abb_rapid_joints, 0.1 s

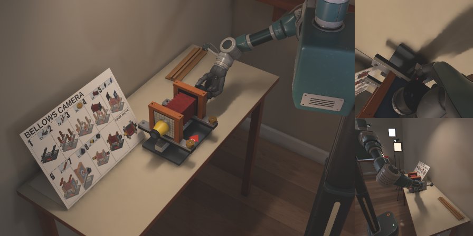R joints -3 61 -26 82 127 -51 78, 432 -277 136, 39 92 2, 0 2 -100, 71, tips 15 4 124, 24 89 126, 6 89 125, -10 40 66, -21 39 60. Torso joints 883. Base. Camera 161 1123 1293, 18 -72 -67, -97 -24 0
MoveAbsJ [-3.5,60.8,-26.0,81.6,127.2,-50.8,78.1], vmax, fine, tool0;
g_MoveTo 70.6;
Set_thumb [14.6,3.8,124.2];
Set_index [23.7,89.3,125.5];
Set_middle [6.2,89.4,125.3];
Set_ring [-9.8,39.9,65.8];
Set_little [-21.4,38.6,59.7];
Set_torso [882.5];
Set_base [0.0,0.0,0.0];

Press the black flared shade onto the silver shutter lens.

MoveAbsJ [-5.5,61.6,-23.9,79.2,129.5,-53.3,74.7], vmax, fine, tool0;
g_MoveTo 71.0;
Set_thumb [14.7,3.7,124.3];
Set_index [23.9,89.2,125.5];
Set_middle [6.2,89.6,125.3];
Set_ring [-9.8,39.8,65.8];
Set_little [-20.7,38.7,59.8];
